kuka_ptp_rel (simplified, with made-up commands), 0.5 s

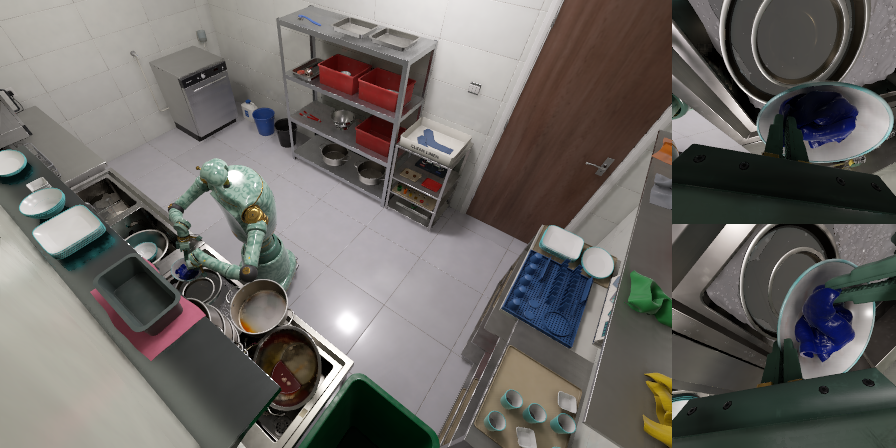R joints 67 19 -64 116 83 -115 140, 479 7 895, 37 29 -88, 31 86 41, 2. L joints 82 47 -77 117 106 -82 -20, 467 107 893, 10 -43 -90, 92 -30 24, 5. Torso joints 254. Base. Camera 619 1387 2499, -46 -46 -76, -71 70 1

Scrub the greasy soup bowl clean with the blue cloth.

R: PTP_REL {A1 0.04, A2 -0.02, A3 -0.05, A4 0.03, A5 0.01, A6 -0.04, A7 0.08}
R: GRIP(0.0)
L: PTP_REL {A1 0.10, A2 -10.42, A3 -1.29, A4 -9.20, A5 -2.93, A6 0.16, A7 1.04}
L: GRIP(4.3)
